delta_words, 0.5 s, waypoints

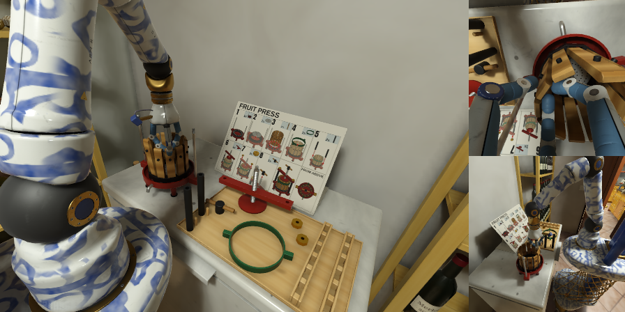R -192 340 614, 3 100 -6, -37 7 92, 17, tips 0 -21 146, 11 9 144, -11 9 144. Base. Camera 514, 3 50 87, 100 -5 0

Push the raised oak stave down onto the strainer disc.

R up 14 open 13t500497500i509503502m492502502
